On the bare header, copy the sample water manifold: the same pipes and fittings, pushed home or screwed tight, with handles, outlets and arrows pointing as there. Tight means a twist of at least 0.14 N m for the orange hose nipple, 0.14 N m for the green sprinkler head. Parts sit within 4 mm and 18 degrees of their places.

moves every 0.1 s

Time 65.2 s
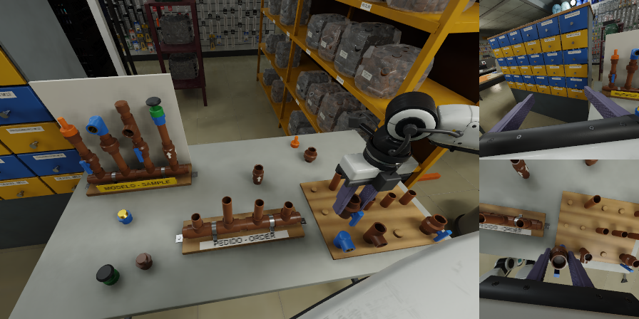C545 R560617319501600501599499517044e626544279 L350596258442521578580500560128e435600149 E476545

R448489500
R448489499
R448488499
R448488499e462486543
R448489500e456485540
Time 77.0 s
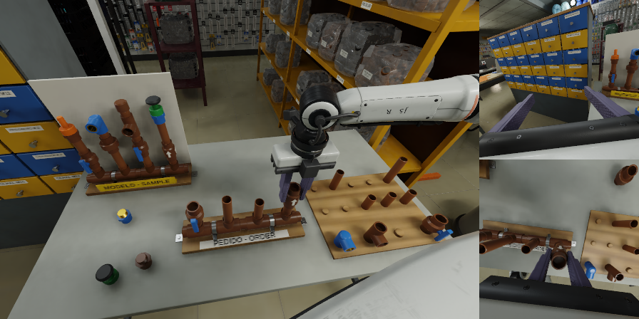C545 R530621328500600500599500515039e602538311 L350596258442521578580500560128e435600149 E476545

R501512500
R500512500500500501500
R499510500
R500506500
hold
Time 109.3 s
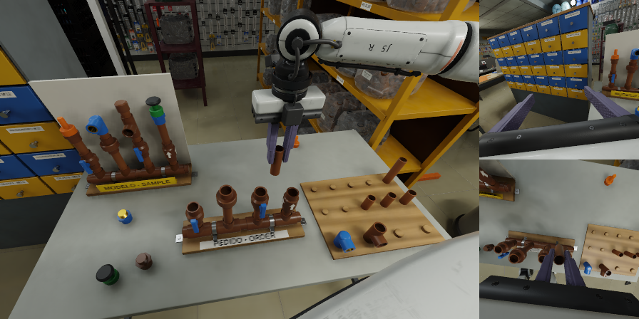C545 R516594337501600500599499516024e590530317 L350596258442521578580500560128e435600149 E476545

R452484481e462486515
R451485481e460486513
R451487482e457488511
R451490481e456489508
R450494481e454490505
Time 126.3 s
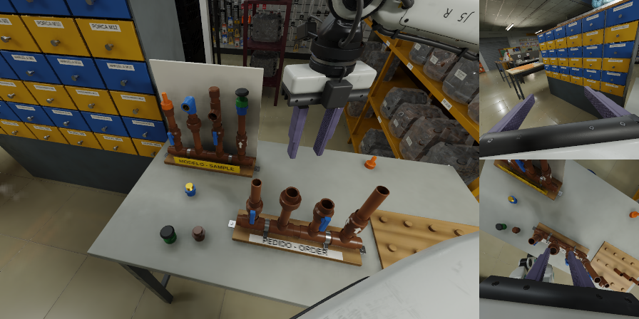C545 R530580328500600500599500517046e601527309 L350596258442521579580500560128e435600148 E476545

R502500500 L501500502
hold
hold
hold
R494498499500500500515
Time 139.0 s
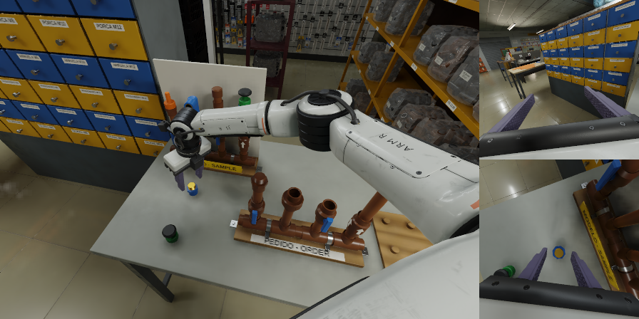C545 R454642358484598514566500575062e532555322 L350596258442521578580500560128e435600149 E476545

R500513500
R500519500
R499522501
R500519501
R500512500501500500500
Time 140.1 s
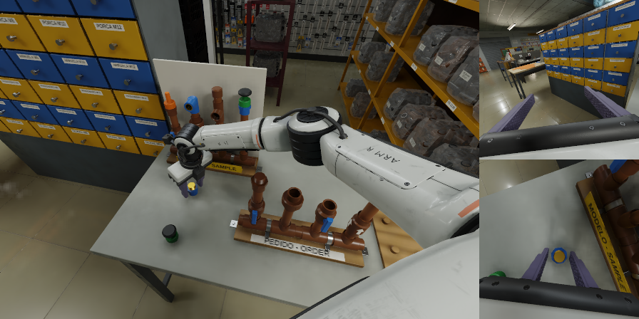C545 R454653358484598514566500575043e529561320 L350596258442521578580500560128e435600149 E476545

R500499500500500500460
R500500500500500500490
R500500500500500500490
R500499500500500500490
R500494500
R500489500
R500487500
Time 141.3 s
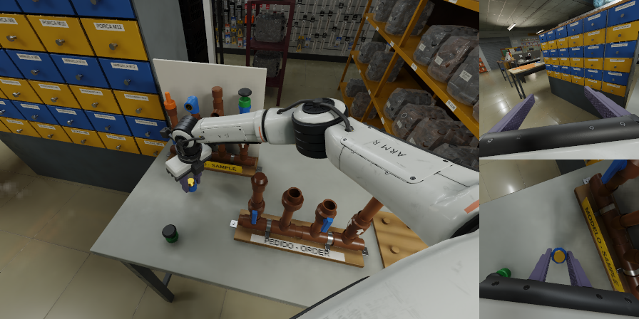C545 R454648358484598514566500575039e530558321 L350596258442521578580500560128e435600148 E476545

R501482499500499500500
R503468499500497500500
R505457498499496500500
R509451496499496500500
R513450493500495500500
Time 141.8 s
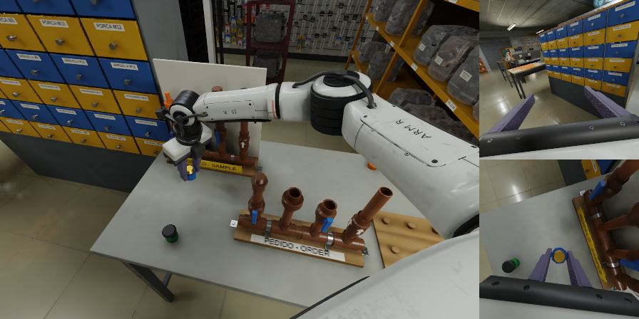C545 R456628357483598514562500578039e537546325 L350596258442521578580500560128e435600148 E476545

R518451492500494500500
R523454490499494499500
R528458488499494499500
R533461487499493499500
R537465484499493500500
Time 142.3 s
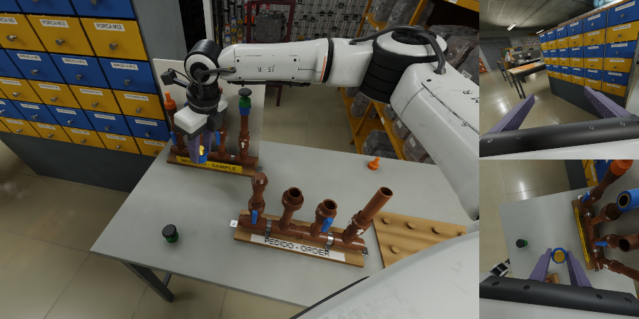C545 R470603352482598512552499585039e556533326 L350596258442521578580500560128e435600148 E476545

R540470483499493500500
R543475482499493499500e543488491
R545479481499493499500e543491488
R547483480499493499500e544496485
R548486480499493499500e544500482
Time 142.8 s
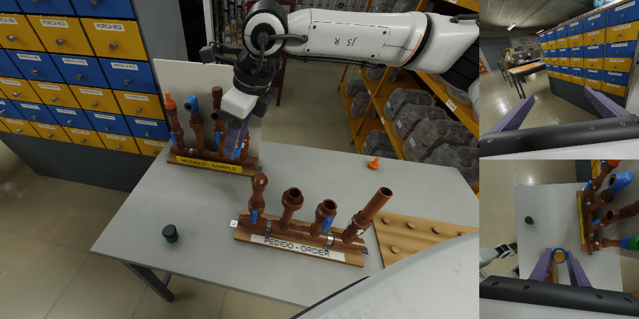C545 R494590342480597510540499591039e581528321 L350596258442521578580500560128e435600148 E476545

R548489480499492499500e546502478
R549492480499492499500
R550494480499493499500
R550495480499493499500
R549495479499493499500
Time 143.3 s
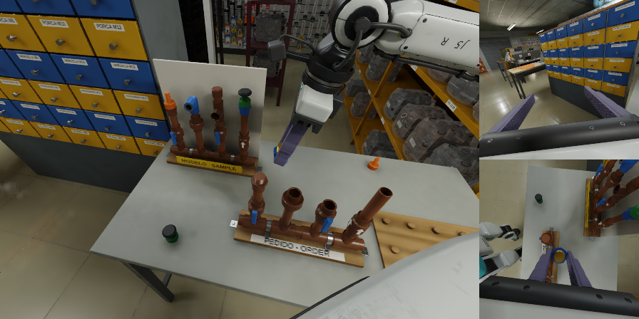C545 R522585331479598507527499596039e607532306 L350596258442521578580500560128e435600148 E476545

R549495479499493499500
R550495480499493499500
R550495480499494499500
R550495480499494499500
R550495479499494499500
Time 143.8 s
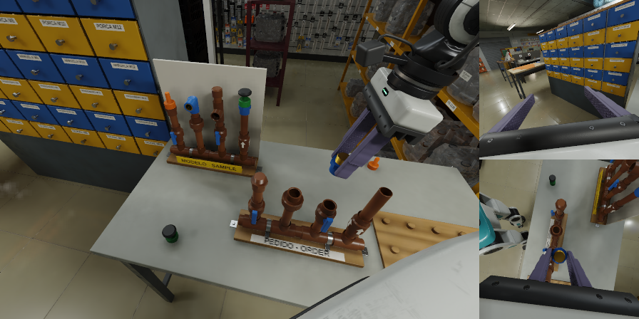C545 R549582320479598504515499599039e625541282 L350596258442521578580500560128e435600148 E476545

R548496480499495499500e515521457
R546497482499496499500
R538501485499496500500
R528505488e504507471
R516508494499499499500e503499481
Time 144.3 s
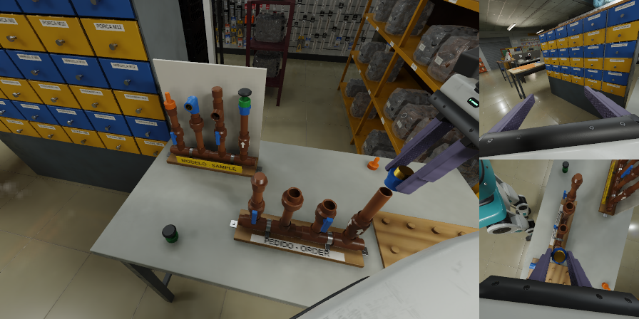C545 R571581311478597502508499600039e631551261 L350596258442521578580500560128e435600148 E476545

R506508498e501496491
R501505500
hold
hold
hold
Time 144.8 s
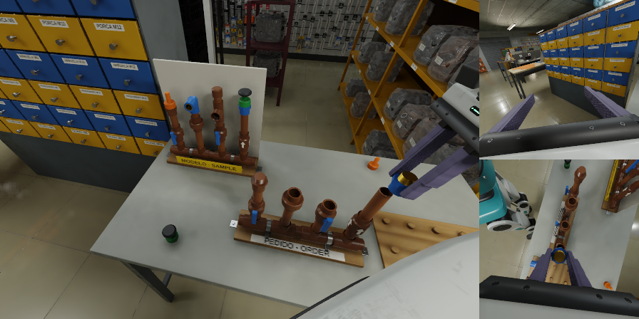C545 R573584311479598502507500600039e631550258 L350596258442521578580500560128e435600149 E476545

R494501502
R489503502
R491507501
R496510501
R499512500
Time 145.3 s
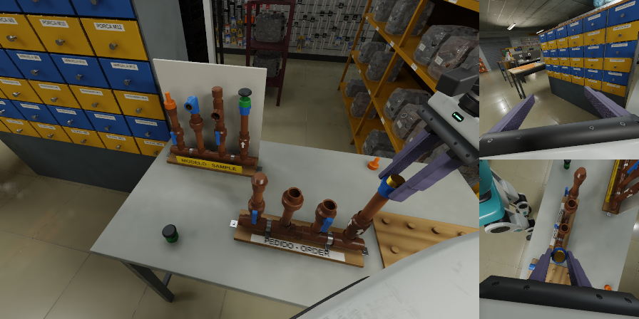C545 R569587311479598501507500600039e631549260 L350596258442521578580500560128e435600149 E476545

R500513500
R500512500
R500511500
R500507500
hold
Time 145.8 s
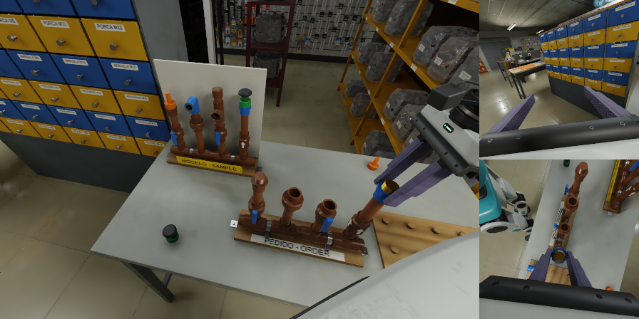C545 R569591312479598502507499600039e632549257 L350596258442521578580500560128e435600149 E476545

hold
R500504500499500499510
R500501499499500499523
hold
hold
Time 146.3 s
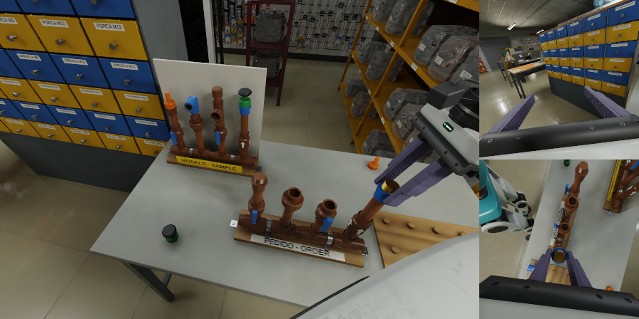C545 R569591311479598501507500600048e631548258 L350596258442521578580500560128e435600149 E476545

hold
hold
hold
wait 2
R500492500
R500483500
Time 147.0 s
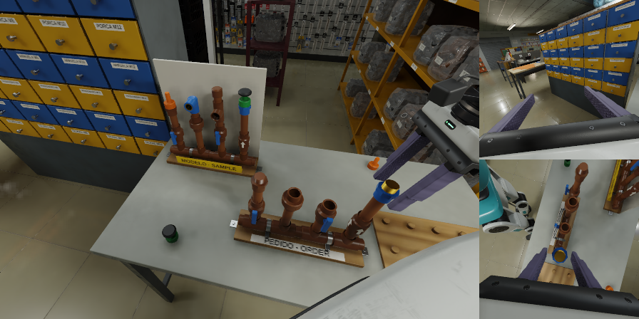C545 R569589311479598501507500600062e631548258 L350596258442521578580500560128e435600149 E476545

R498477501
R494475501
R480480501
R465488502
R454498503500501500500
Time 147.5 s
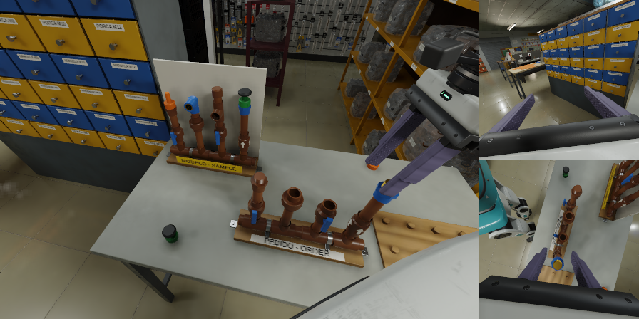C545 R558579312480598502508500600062e629544271 L350596258442521578580500560128e435600149 E476545

R449505503
R448508502500501501500
R447509502500502501500
R447510503e471486545
R448511503501501501500
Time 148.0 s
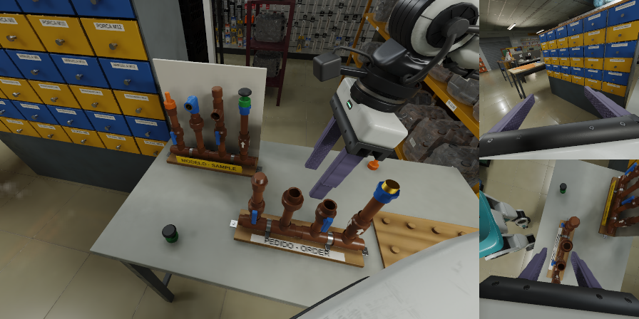C545 R529583313480598502510500600062e616536296 L350596258441521578580500560128e435600149 E476545

R448510504501502501500
R448511503
R447511503500501501500
R447511504500502501500
R448512504
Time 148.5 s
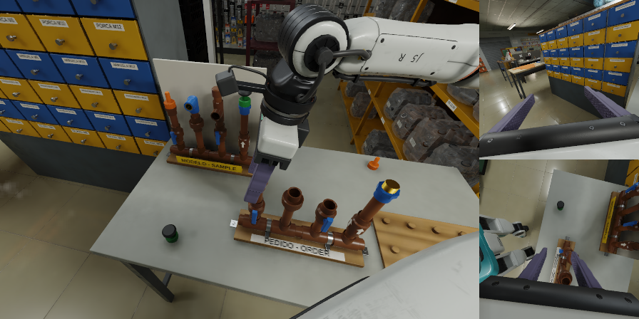C545 R500589314480598502513500599062e590531317 L350596258441521578580500560128e435600149 E476545

R449514503501502501500
R450517504e452500517
R450519504501502502500e453501512
R451522504
R453525504500501501500
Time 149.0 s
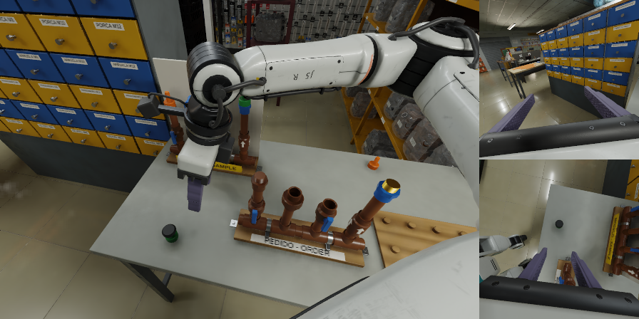C545 R472599314480598503516500599062e562532326 L350596258442521578580500560128e435600149 E476545

R456528504500502501500
R459533504
R463537504501501501500
R467541504501501501500
R473545504501502501500
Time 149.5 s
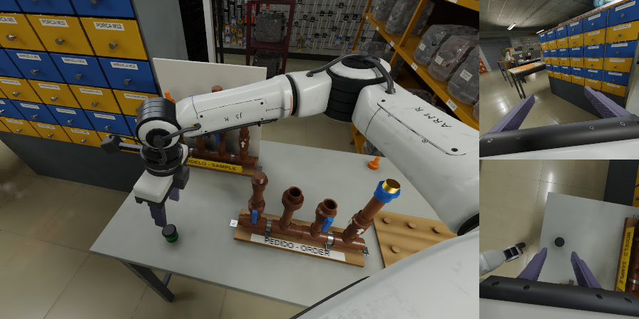C545 R451619315480598503518501598062e540542325 L350596258442521578580500560128e435600149 E476545

R480548504
R487545503
R493539503
R498528503
R500516502
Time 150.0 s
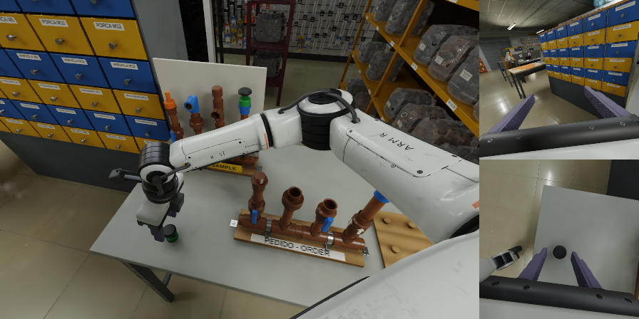C545 R446639316480598504519500598062e532554322 L350596258442521578580500560128e435600149 E476545

R500507501501501500500
R500503500
hold
hold
R500500501
hold
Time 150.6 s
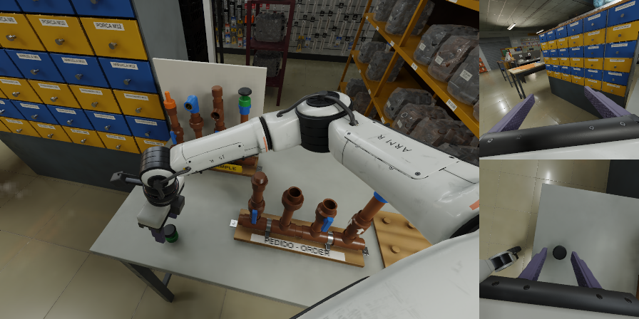C545 R445641316480598505520500598062e531555322 L350596258442521578580500560128e435600149 E476545

hold
hold
R500505500
R500511501
R499517501
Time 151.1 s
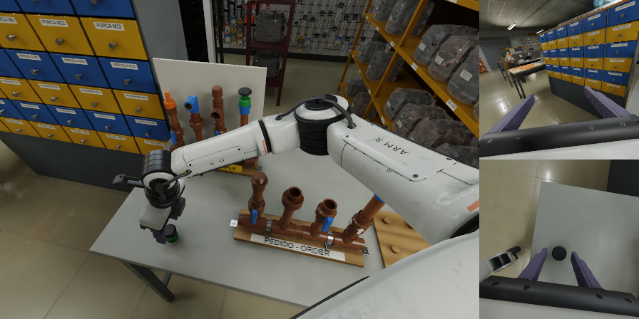C545 R445644316480598505520500598062e531557322 L350596258442521578580500560128e435600149 E476545

R499520501
R500516500
R501510500
R500505500
hold
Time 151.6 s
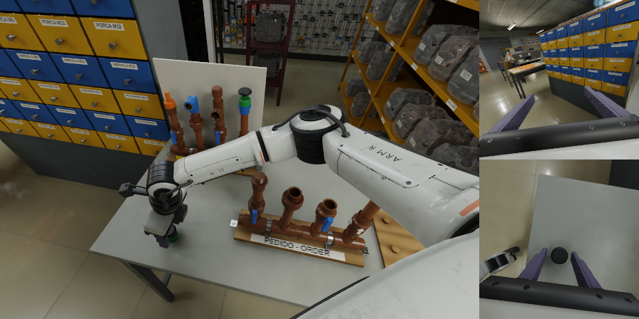C545 R445650316480598505520500598062e530561320 L350596258442521578580500560128e435600149 E476545

hold
R500499500500500501460
R500500500500500501460
R500500500500500500460
hold
R500500500500500500460
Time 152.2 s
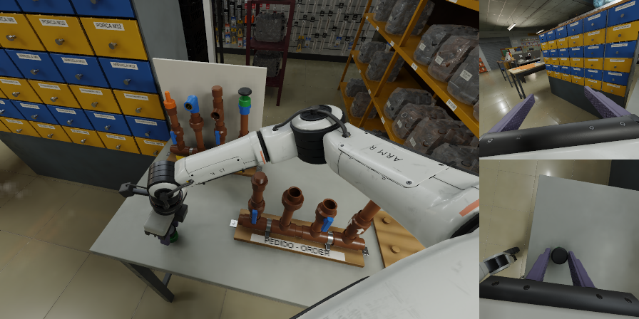C545 R445650316479598505520500598039e530561321 L350596258442521578580500560128e435600149 E476545

R500500500500500500461
R500499500
R500494500
R500488500
R500487500
